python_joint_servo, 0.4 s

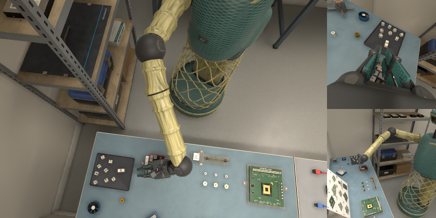R joints 107 -16 46 63 84 80 123, 912 175 110, 54 -54 -65, -71 -71 -1, 14. Torso joints 635. Base. Camera 874 268 1109, -26 -21 -94, -62 78 0
arm.servo_j([1.874, -0.276, 0.803, 1.098, 1.469, 1.401, 2.143])
arm.gripper.move(0.014)
torso.move(0.635)
base.move(0.000, 0.000, 0.000)

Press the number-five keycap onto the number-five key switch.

arm.servo_j([1.805, -0.326, 0.881, 1.066, 1.524, 1.627, 2.333])
arm.gripper.move(0.000)
base.move(0.000, 0.000, -0.001)
